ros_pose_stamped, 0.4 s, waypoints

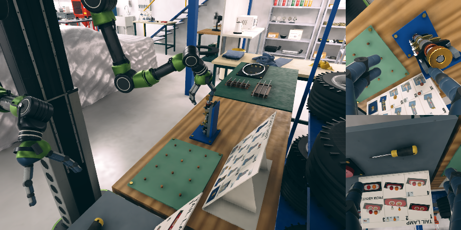R 337 -290 1078, 57 0 -82, 0 100 0, 126, tips 0 -75 146, 12 74 147, -12 74 147. L 514 401 1122, 1 0 -100, 63 78 1, 77, tips 0 50 145, 12 -44 146, -12 -44 146. Base. Camera 875 -510 1581, -44 75 -49, 86 51 1
right_pose: {position: {x: 0.3370, y: -0.2896, z: 1.0784}, orientation: {x: -0.001, y: 0.954, z: 0.002, w: 0.299}}
right_gripper: {position: 0.1261}
right_thumb: {thumb_x: 0.0000, thumb_y: -0.0749, thumb_z: 0.1456}
right_index: {index_x: 0.0115, index_y: 0.0737, index_z: 0.1467}
right_middle: {middle_x: -0.0115, middle_y: 0.0737, middle_z: 0.1467}
left_pose: {position: {x: 0.5140, y: 0.4015, z: 1.1216}, orientation: {x: 0.333, y: 0.943, z: 0.003, w: 0.005}}
left_gripper: {position: 0.0767}
left_thumb: {thumb_x: 0.0000, thumb_y: 0.0498, thumb_z: 0.1448}
left_index: {index_x: 0.0115, index_y: -0.0443, index_z: 0.1463}
left_middle: {middle_x: -0.0115, middle_y: -0.0439, middle_z: 0.1462}
base: {forward: 0.0000, left: 0.0000, turn_left: 0.000}

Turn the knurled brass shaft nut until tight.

right_pose: {position: {x: 0.3341, y: -0.2903, z: 1.0792}, orientation: {x: -0.001, y: 0.954, z: 0.002, w: 0.300}}
right_thumb: {thumb_x: 0.0000, thumb_y: -0.0748, thumb_z: 0.1456}
right_index: {index_x: 0.0115, index_y: 0.0736, index_z: 0.1468}
right_middle: {middle_x: -0.0115, middle_y: 0.0736, middle_z: 0.1468}
left_pose: {position: {x: 0.4809, y: 0.4208, z: 1.1217}, orientation: {x: 0.328, y: 0.945, z: 0.001, w: 0.003}}
left_gripper: {position: 0.0675}
left_thumb: {thumb_x: 0.0000, thumb_y: 0.0411, thumb_z: 0.1459}
left_index: {index_x: 0.0115, index_y: -0.0442, index_z: 0.1464}
left_middle: {middle_x: -0.0115, middle_y: -0.0430, middle_z: 0.1462}
base: {forward: -0.0002, left: -0.0003, turn_left: 0.001}
